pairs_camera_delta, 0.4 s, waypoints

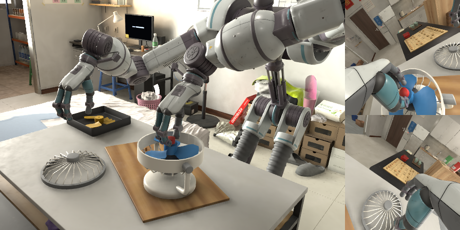R -324 -9 1080, -3 94 35, -63 25 -73, 62, tips 21 17 153, 34 99 155, 9 99 154. L -5 65 964, -4 93 37, 59 -28 76, 33, tips 21 -31 153, 34 -85 154, 9 -85 155. Camera 586, 3 -93 -36

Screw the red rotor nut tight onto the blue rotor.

R: position x=+0 y=+1 z=+0 rotation rx=+0.0 ry=+0.0 rz=-0.1 grip=-1 thumb thumb_x=+0 thumb_y=+0 thumb_z=+0 index index_x=+0 index_y=+0 index_z=+0 middle middle_x=+0 middle_y=+0 middle_z=+0 | L: position x=+0 y=+2 z=+2 rotation rx=+1.2 ry=-52.5 rz=-20.6 grip=+1 thumb thumb_x=+0 thumb_y=+0 thumb_z=+0 index index_x=+0 index_y=+1 index_z=+0 middle middle_x=+0 middle_y=+0 middle_z=+0
